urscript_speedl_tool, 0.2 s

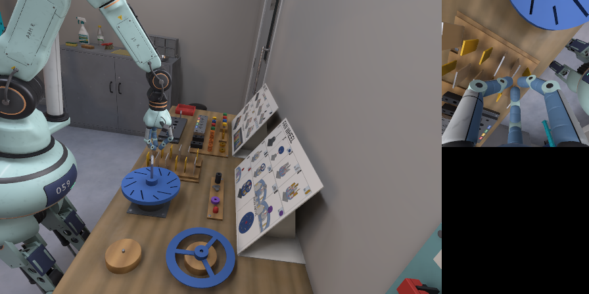R -173 459 797, 0 100 0, -100 0 3, 10, tips 0 -14 144, 11 6 144, -11 6 144. Base. Camera 569, 7 47 88, 99 -14 0

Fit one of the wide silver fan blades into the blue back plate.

speedl(in_tool([-0.001, 0.000, 0.033, 0.00, 0.00, 0.00]), a=5)
rq_move(230)
set_thumb([0.000, -0.061, 0.034])
set_index([0.070, 0.041, 0.048])
set_middle([-0.074, 0.041, 0.046])
set_base([0.000, 0.000, 0.00])
